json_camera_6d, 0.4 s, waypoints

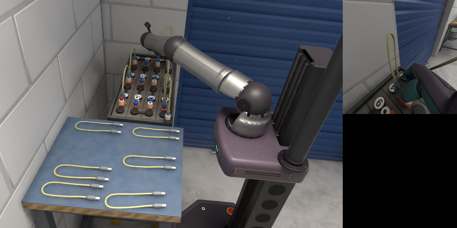R -72 -343 1607, -30 22 93, 93 -16 34, 1, tips 16 36 124, 17 60 125, 7 45 63, -10 43 56, -22 42 51. Base. Camera 792, 9 -79 -61
{"arm": {"position": [-0.072, -0.343, 1.607], "rotation": [-0.221, -0.963, 0.156, 0.928, -0.158, 0.338], "gripper": 0.001, "thumb": [0.016, 0.036, 0.124], "index": [0.017, 0.060, 0.125], "middle": [0.007, 0.045, 0.063], "ring": [-0.010, 0.043, 0.056], "little": [-0.022, 0.042, 0.051]}, "base": [0.000, 0.000, 0.000]}

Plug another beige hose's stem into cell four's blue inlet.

{"arm": {"position": [-0.072, -0.342, 1.605], "rotation": [-0.221, -0.963, 0.156, 0.928, -0.159, 0.338], "gripper": 0.000, "thumb": [0.017, 0.054, 0.117], "index": [0.019, 0.043, 0.119], "middle": [0.007, 0.045, 0.063], "ring": [-0.011, 0.043, 0.056], "little": [-0.021, 0.041, 0.051]}, "base": [0.000, 0.000, 0.000]}
